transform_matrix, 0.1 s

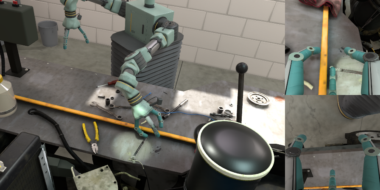R 507 -107 120, 0 0 -100, 0 100 0, 142, tips 0 -82 147, 71 41 147, -71 41 147. L 547 650 24, -21 61 -76, 43 76 49, 71, tips 0 43 145, 37 -22 146, -39 -22 145. Camera 1146 1161 796, -56 -57 -60, -75 65 9
right matrix: -1.000 0.002 -0.002 0.507 0.002 1.000 -0.002 -0.107 0.002 -0.002 -1.000 0.120; gripper: 0.142; thumb: 0.000 -0.082 0.147; index: 0.071 0.041 0.147; middle: -0.071 0.041 0.147
left matrix: -0.878 0.427 -0.214 0.547 0.221 0.761 0.610 0.650 0.424 0.489 -0.762 0.024; gripper: 0.071; thumb: 0.000 0.043 0.145; index: 0.037 -0.022 0.146; middle: -0.039 -0.022 0.145

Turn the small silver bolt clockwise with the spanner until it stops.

right matrix: -1.000 0.003 -0.003 0.507 0.003 1.000 0.000 -0.106 0.003 0.000 -1.000 0.120
left matrix: -0.873 0.433 -0.223 0.549 0.210 0.748 0.629 0.648 0.439 0.502 -0.745 0.031; gripper: 0.072; thumb: 0.000 0.042 0.145; index: 0.037 -0.022 0.145; middle: -0.039 -0.024 0.146
